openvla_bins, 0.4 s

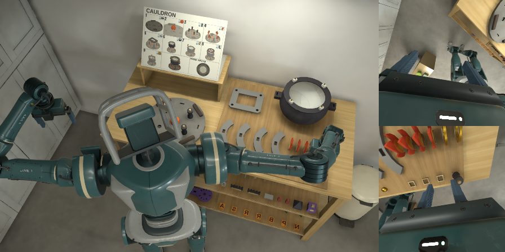R 565 146 1468, 3 55 83, 96 22 -18, 43. L -514 -14 1307, 4 55 84, 99 -11 3, 110. Base. Camera 1469, -4 -55 -84

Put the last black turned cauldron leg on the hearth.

159 161 127 127 128 128 99 128 128 128 128 128 128 255 128 128 128
